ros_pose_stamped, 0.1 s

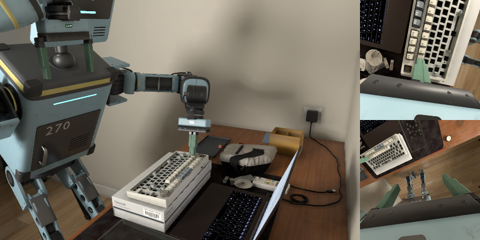R 400 -149 1216, 1 0 -100, 0 -100 0, 110. L 504 234 877, 11 -29 -95, -98 -19 -6, 0. Base. Camera 1073 -561 1319, -59 75 -31, 79 61 -2
right_pose: {position: {x: 0.4000, y: -0.1491, z: 1.2159}, orientation: {x: -1.000, y: 0.000, z: -0.004, w: 0.001}}
right_gripper: {position: 0.1100}
left_pose: {position: {x: 0.5036, y: 0.2344, z: 0.8768}, orientation: {x: 0.759, y: -0.632, z: 0.136, w: 0.077}}
left_gripper: {position: 0.0000}
base: {forward: 0.0000, left: 0.0000, turn_left: 0.000}

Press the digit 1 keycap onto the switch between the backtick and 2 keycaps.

left_pose: {position: {x: 0.5036, y: 0.2344, z: 0.8758}, orientation: {x: 0.759, y: -0.632, z: 0.136, w: 0.077}}
base: {forward: 0.0000, left: -0.0001, turn_left: 0.000}
